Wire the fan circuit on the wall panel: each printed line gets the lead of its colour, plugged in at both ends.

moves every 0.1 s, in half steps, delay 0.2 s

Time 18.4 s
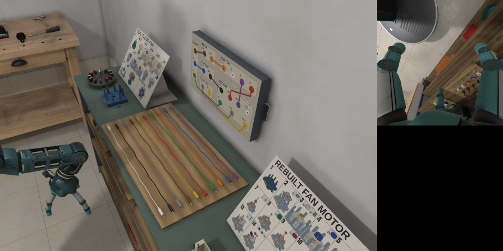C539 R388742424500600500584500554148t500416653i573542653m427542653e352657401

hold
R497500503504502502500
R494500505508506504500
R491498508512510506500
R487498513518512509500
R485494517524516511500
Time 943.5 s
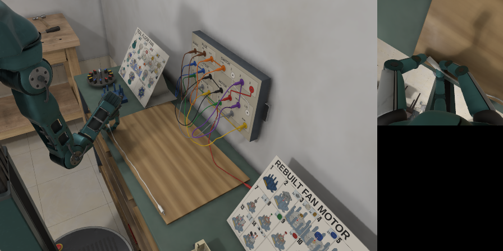C539 R410722514490598516551519416020t500459652i505503654m492504654e393688435

R502496496532500520500t500506498
R502498499532500520500t500503500
R502500499532500520500
R502500499532500520500t500497503i500500499m503498499
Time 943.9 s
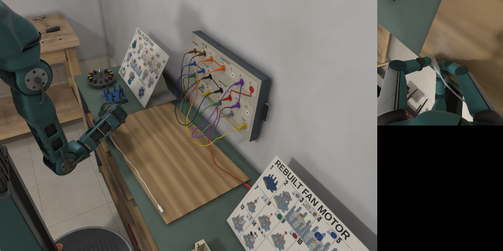C539 R409721514477589538546545424011t500471649i504502653m493504653e389688429

R502498499532500520500t500499503
R502498499532500520500t500501502
R500500497532500520500t500504500i498499499
R500502500532500520500t500505500
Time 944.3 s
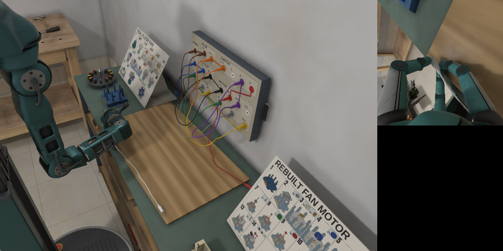C539 R409721515465574558538568437014t500470652i506503653m493504654e387688426

R500500500521500514500t500505500
Rt500505500
Rt500505500
Rt500505500
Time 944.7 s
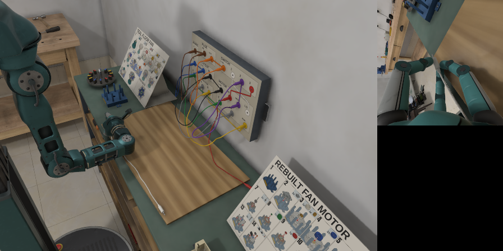C539 R409720515457555572529584453010t500475652i507504653m493504654e387688427

Rt500501500i497498498m504498498
Rt500504498i491495495m510494495
Rt500508496i486492492m515492491
Rt500510495i484491490m517490489
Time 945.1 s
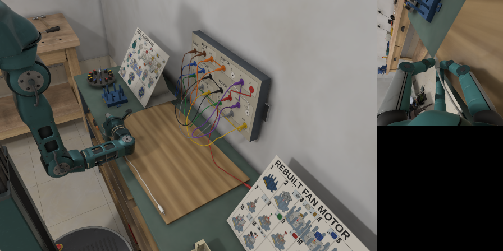C539 R409720515457554572529584454008t500479653i507504653m493504654e387688427

R499494498m516491489
R496484498t500509496i484491490m517490489
R492474496
R491468495
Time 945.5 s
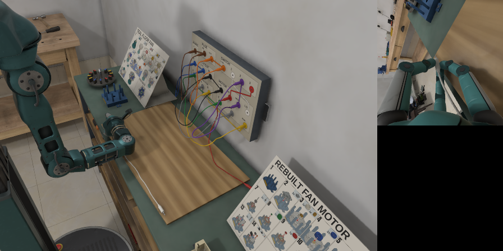C539 R409720515457555572529584454005t500481651i506503653m494503653e387688427

R493478495
R496490498
hold
R500500500
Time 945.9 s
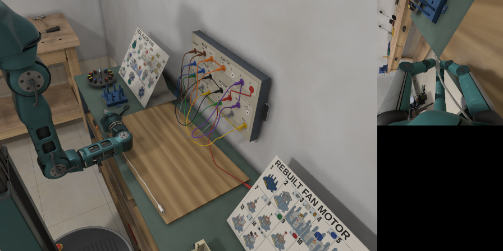C539 R408714514457555572529584453005t500481651i506503653m494503653e385688425

hold
hold
R509496485
R520490468
R532482448500506500500
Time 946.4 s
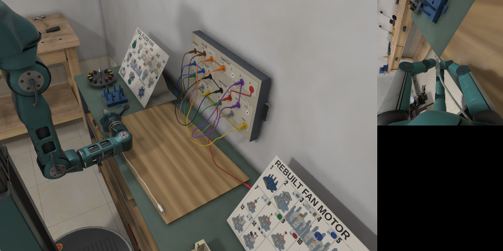C539 R407714514457555572529584454005t500481651i506503653m494503653e385688425

R538478433500514500500
R547474421502522499500
R553470413502528499500
R559470411502532499500
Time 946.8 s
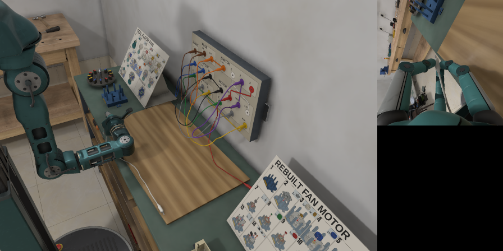C539 R413711504461554574526584452005t500481651i506503653m494503653e381688424

R562470411503536497500
R563470413504538499500
R563470416504538499500
R563470418504540499500
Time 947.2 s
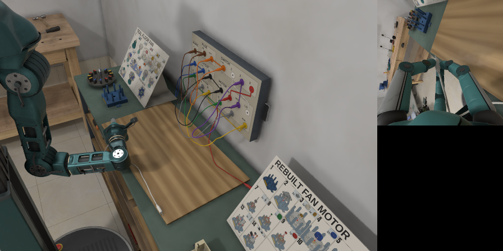C539 R425705485479553582516585449005t500481651i506503653m494503653e374687427

R564470423504540499500
R563470426506538498500
R566470429506538498500
R568470432506540498500
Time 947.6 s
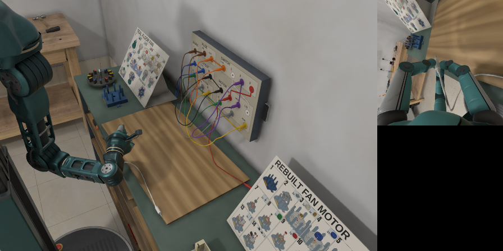C539 R439698468504550587502587450005t500481651i506503653m494503653e375687433

R570470433506540498500
R571468435507540497500
R575466437507538497500
R580466440509538498500
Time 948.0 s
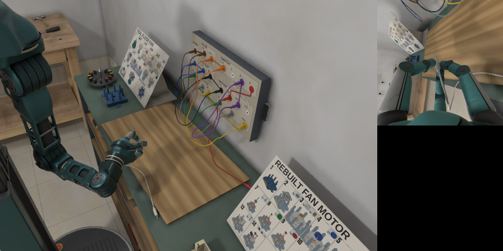C539 R453692453529546584490589455005t500481651i506503653m494503653e380687433

R586464444509538498500
R589464448507536497500
R593464456509534495500
R596462466509532495500
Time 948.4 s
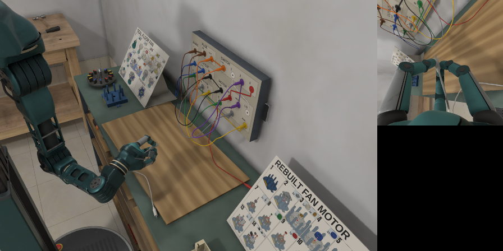C539 R470684439552540576481592465005t500481651i506503653m494503653e386688430

R599462476507528497500
R604462488503520497500
R605462500502512499500
R605464515502506499500
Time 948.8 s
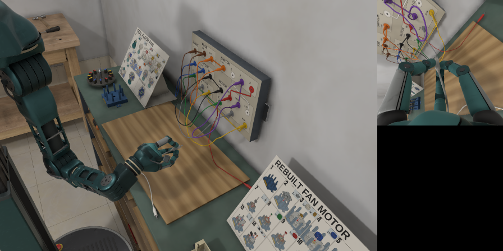C539 R490676430568534565477594475005t500481651i506503653m494503653e393688424

R603468532
R599470549
R592474562
R584480576
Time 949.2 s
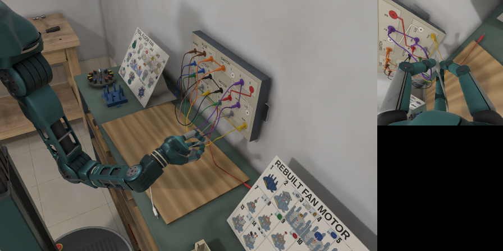C539 R512669432572533561476594478005t500481651i506503653m494503653e409685418

R577486582
R564492582
R550496575
R537500558
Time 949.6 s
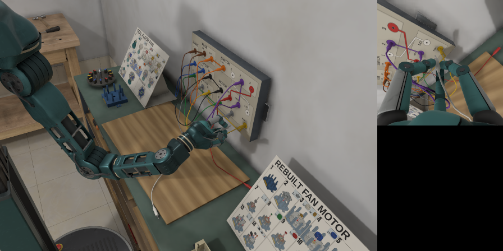C539 R531664445572533561476595478005t500481651i506503653m494503653e423680420

R524500540
R512500521
R502500509
hold
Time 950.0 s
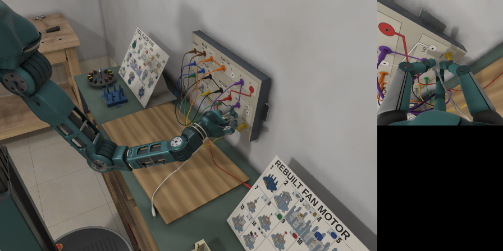C539 R540663457572533561476594478005t500481651i506503653m494503653e430677424

hold
hold
hold
hold
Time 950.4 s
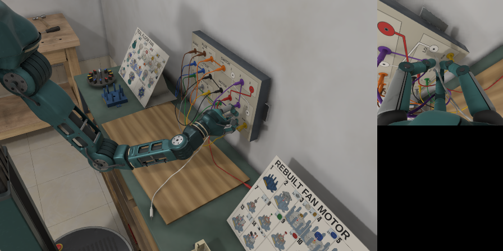C539 R540663458572533561476595478005t500481651i506503653m494503653e430677424

hold
R512498506500502500500
R523496512
R524494514
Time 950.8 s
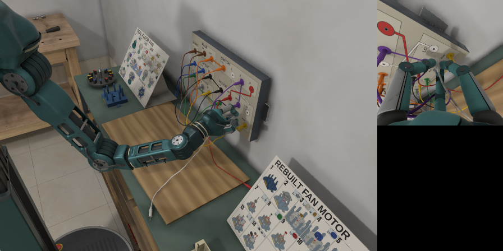C539 R540664458572533561476594478005t500481651i506503653m494503653e430677424

R519498511
R512500508
R506502508
R505500506
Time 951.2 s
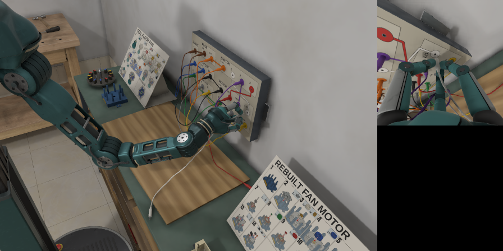C539 R545663460572533561476594478005t500481651i506503653m494503653e434675425

R507500505
R508500504
hold
R505500503
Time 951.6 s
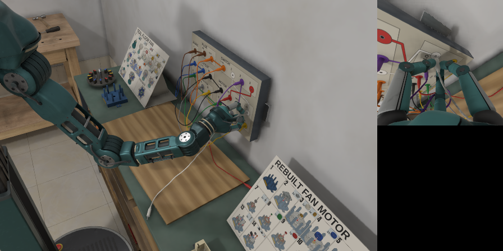C539 R546663461573533561476595478005t500481651i506503653m494503653e435674426

hold
hold
R508502507t500511495i481489487m520489486
R513502510t500519490i472484477m529483476
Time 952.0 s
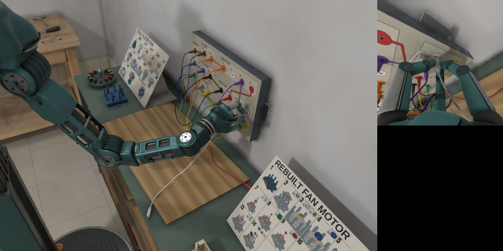C539 R546663461573533561476595478005t500481651i506503653m494503653e436674426

R514502511498500501500t500524487i467481470m534480469
R514504511t500523487i466481469m534480468
R517506512
R519506513
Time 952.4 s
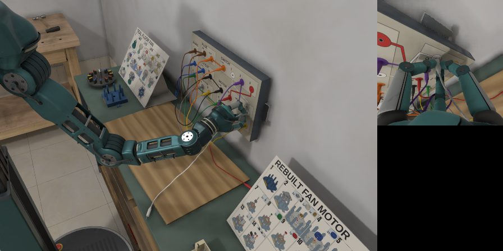C539 R548663462573533561476595478003t500483650i506503653m495503653e437673426

R519506513
R521506514
R523506515
R524506514
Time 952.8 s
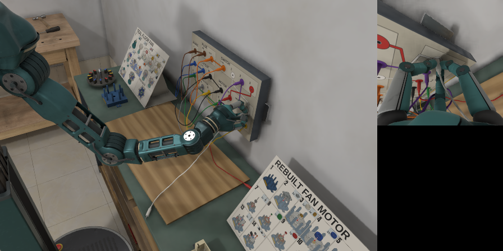C539 R549663463573533561476595478003t500484650i506503653m495503653e439672426

R525506515
hold
hold
R511504507
R502502499
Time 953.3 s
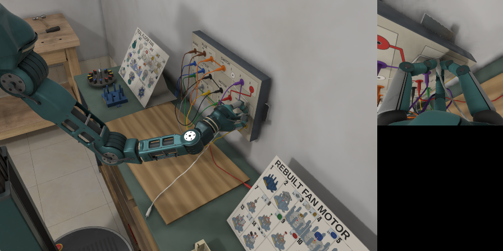C539 R549663463572532561476595478002t500484649i506503653m495503653e439671426

R499502498
R496502498
hold
hold
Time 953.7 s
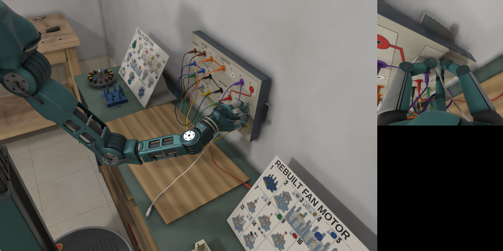C539 R549663463572533561476594477003t500484650i506503653m495503653e438672426

hold
Rt500521489i469482472m531482472
Rt500514495i483490486m517490486
R497502497t500505501i500500497m499501497
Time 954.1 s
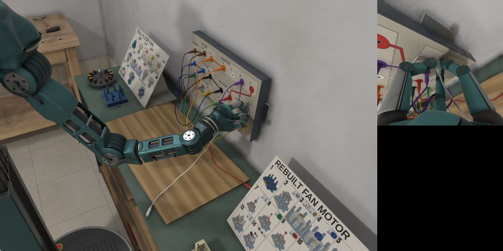C539 R549663463573533560476594477003t500484650i506503653m495503653e438672426

R495502497t500502502i507504499m492504499
R491502495i507504499m492504499
R485504491t500504500i507504500m493504500
R475504485t500505499i503502501m497502501
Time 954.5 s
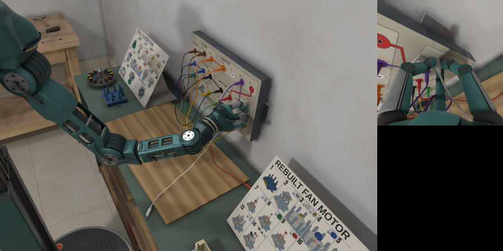C539 R548663463573533560476594478008t500482653i509505652m492505652e437673426

R463502476t500506499i500500501m500500501
R451502465t500507498
R442500454t500506498
R438498442t500503498
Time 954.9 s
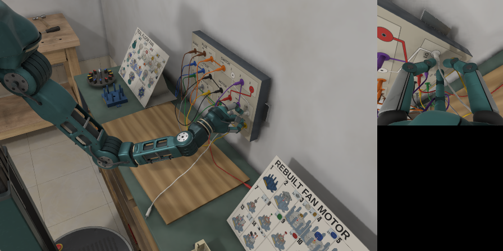C539 R543663460572533560476594477016t500483654i514508652m486508653e433676425

R436498434t500498500
R440500425
R444500422
R450502422494498505500
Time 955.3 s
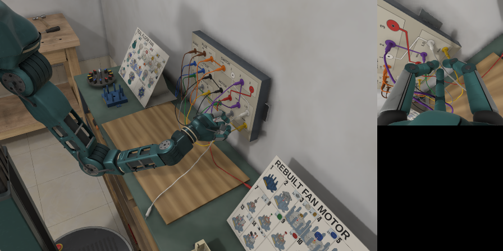C539 R530663449573533560476594477011t500488652i513507653m487507653e422681421

R454506424482496512500t500499500
R458512429473492517500
R462520438468492521500
R467526447468494524500
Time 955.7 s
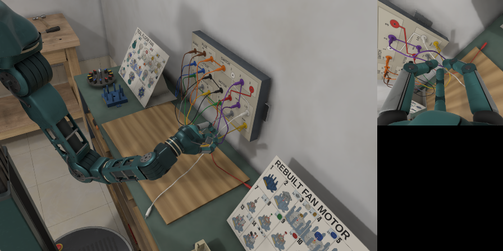C539 R518664433570539559472592472013t500486653i513507653m487507653e416683416

R471530454468494524500
R473532460469494525500
R477538465470494527500
R479540471470496527500
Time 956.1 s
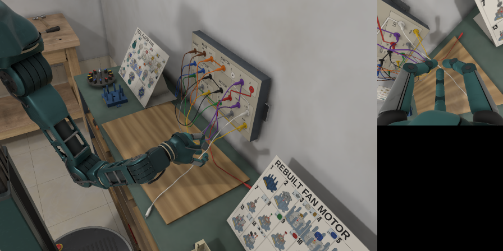C539 R510670421559562551460578451013t500485652i513507653m487507653e419680411

R481542474470496527500
R484544480471498528500
R485548481471498528500
R486550486473498527500
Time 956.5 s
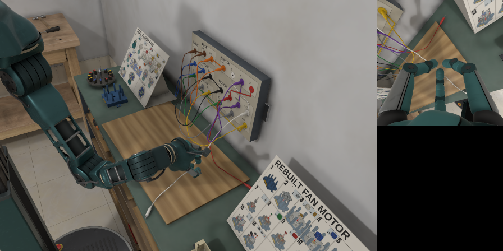C539 R505679414544582537449556435013t500485652i513507653m487507653e423678408

R487554487474500529500
R487560490473502530500
R488564494473502530500
R489572499476502527500
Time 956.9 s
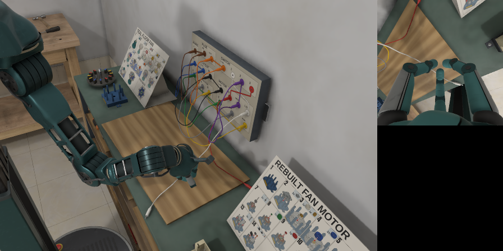C539 R501690410524595521440531426013t500485652i513507653m487507653e427677409

R490582503479502525500
R489588509484502518500
R491584518
R493570523
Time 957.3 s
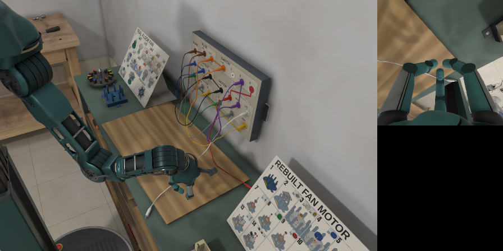C539 R498705409504600504435505424013t500485652i513507653m487507653e428677413

R499548524
R501528520
R500512510500500500500
hold
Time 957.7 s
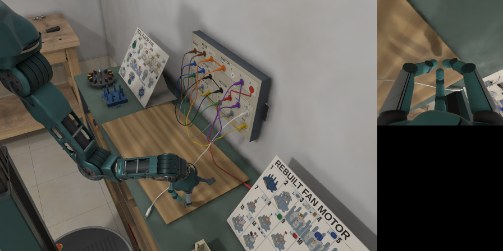C539 R497720413500600500435500424013t500485652i513507653m487507653e424679417

hold
hold
Rt500503500i498499500m497502500
hold
Ri498499500m498501500
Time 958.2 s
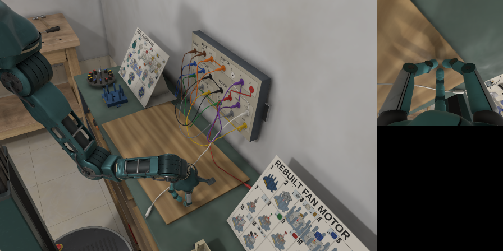C539 R497722414500600500435500424013t500485652i513507653m487507653e424680418

hold
hold
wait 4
R491506515
R485510530
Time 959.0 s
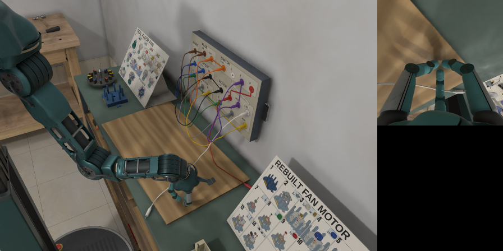C539 R497722414500600500435500424012t500488652i511506653m485509653e424680418

R478508543
R477504547
R475502551
R475500551
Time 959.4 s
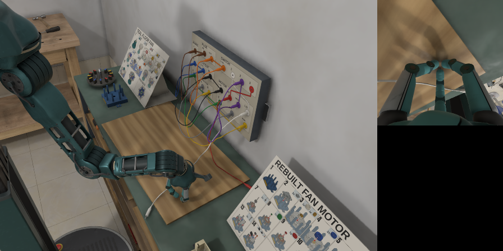C539 R494723421500600500435500424011t500488652i511506653m485509653e421681420

R475500551
R476500550
R475500551
R475500549
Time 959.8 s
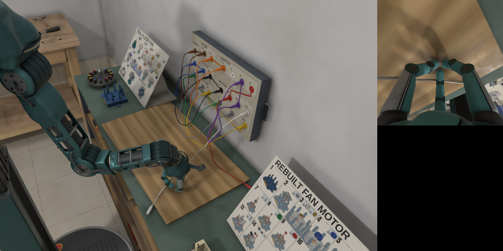C539 R489723432500600500435500424011t500488652i511506653m485509653e415684424

R473502550
R475500551
R475500551
R476500550
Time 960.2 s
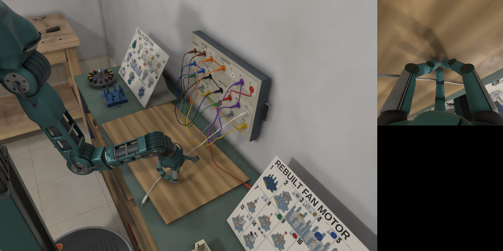C539 R484723442500600500434500424011t500488652i511506653m485509653e410685428

R476502550
R475502549
R478500543500500500500
R484500534
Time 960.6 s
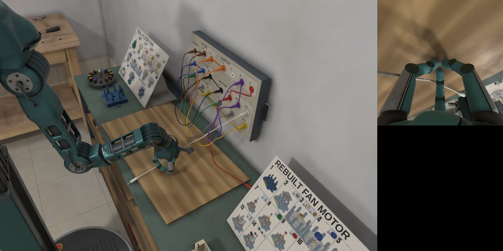C539 R479723453500600500434500424011t500488652i511506653m485509652e406686430

R491502520
hold
Rm499501500
Ri499499500
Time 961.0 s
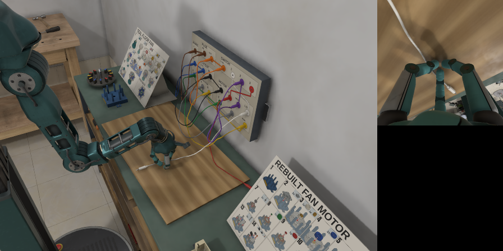C539 R477723459500600500434500425011t500488652i511506653m485509653e404686431

hold
Ri499499499
hold
hold
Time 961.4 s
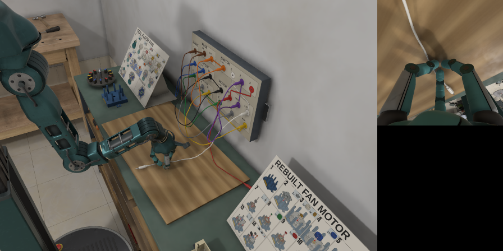C539 R477723459500600500434500424011t500488652i510506653m484509652e404686431

Ri501500500
Rm501500500
Rt500499500
hold
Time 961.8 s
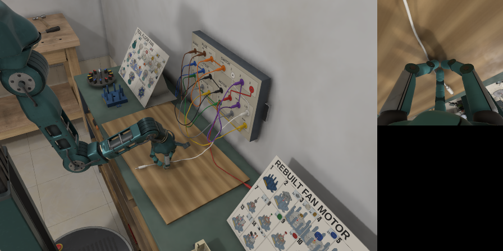C539 R477723459500600500434500424011t500488652i510506652m484509652e404686431

R500496500
R502484496
R504470486
R504458476t500501500i500500501
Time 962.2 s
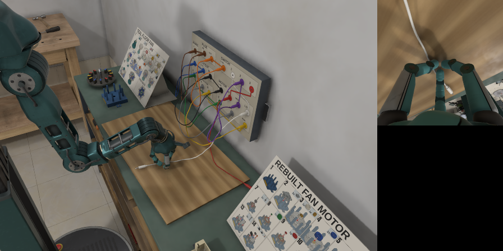C539 R476723459500600500435500424011t500487652i510506652m485509652e404686431

R498452463
R489454445
R481462428
R471478420
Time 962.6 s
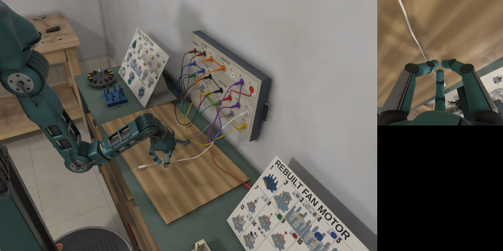C539 R476714453501600500434500424011t500488652i510506653m485509652e406686431

R468494423
R469504433
R474508446
R480510460
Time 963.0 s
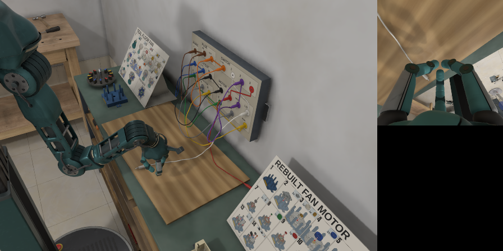C539 R470710437501600500434501424011t500488652i510506653m485509652e403687427

R487508472
R494504487
hold
R500500500
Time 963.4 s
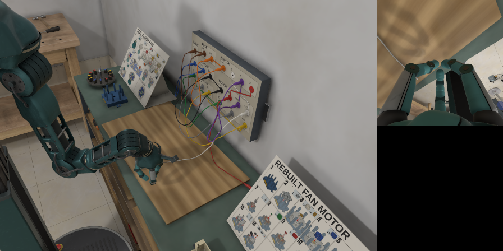C539 R466712429500600500434500424011t500488652i510506653m485509652e398687426

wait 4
R494500515
R488500530500498500500
R481502549500496500500
R475504561500494500500
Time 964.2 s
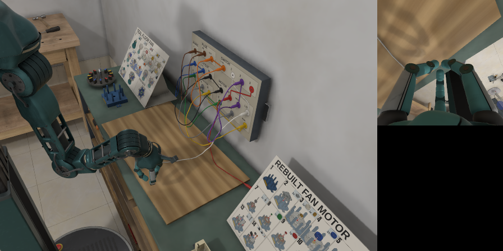C539 R466712430500600500434500425011t500488652i510506653m485509652e398687426

R470510574501490502500
R467514580501488502500
R471516575500490500500
R474516563500492500500
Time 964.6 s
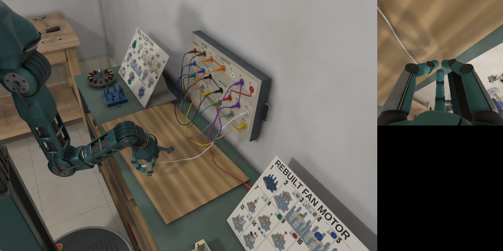C539 R461713442500600500438500421011t500488652i510506653m485509652e393688428

R479514548
R486512534502498499500
R494506518502498499500
R498502504
